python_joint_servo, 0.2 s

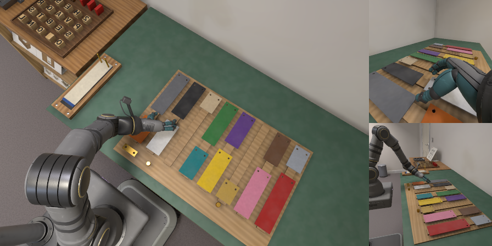R joints -18 18 14 131 90 -59 18, 474 63 906, 70 4 -71, 15 -98 10, 65, tips 13 0 104, 18 78 105, 4 78 105. Torso joints 510. Base. Camera 246 -152 1702, 30 17 -94, 58 -81 4
arm.servo_j([-0.318, 0.323, 0.240, 2.290, 1.570, -1.025, 0.307])
arm.gripper.move(0.065)
arm.move_thumb(0.013, 0.000, 0.104)
arm.move_index(0.018, 0.078, 0.105)
arm.move_middle(0.004, 0.078, 0.105)
torso.move(0.510)
base.move(0.000, 0.000, 0.000)

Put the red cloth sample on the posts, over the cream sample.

arm.servo_j([-0.211, 0.283, 0.137, 2.394, 1.344, -0.912, 0.417])
arm.move_thumb(0.013, 0.001, 0.104)
arm.move_middle(0.003, 0.079, 0.105)
